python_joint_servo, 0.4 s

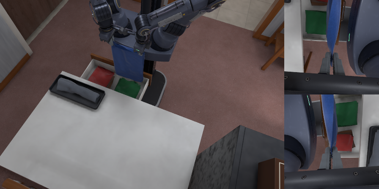R joints -20 10 13 124 -14 63 -47, 273 -89 1082, -13 5 -99, 99 -1 -13, 4. L joints 16 17 55 123 -24 67 -36, 275 85 1082, -14 -5 -99, -99 1 14, 6. Torso joints 590. Base. Camera 956 310 1940, -45 -13 -88, -36 93 5
right.servo_j([-0.356, 0.180, 0.220, 2.157, -0.237, 1.099, -0.816])
right.gripper.move(0.004)
left.servo_j([0.283, 0.301, 0.966, 2.145, -0.414, 1.167, -0.626])
left.gripper.move(0.006)
torso.move(0.590)
base.move(0.000, 0.000, 0.000)

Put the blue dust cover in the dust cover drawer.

right.servo_j([-0.370, 0.285, 0.211, 2.299, -0.281, 0.883, -0.733])
right.gripper.move(0.006)
left.servo_j([0.270, 0.392, 0.908, 2.307, -0.537, 0.993, -0.509])
left.gripper.move(0.007)
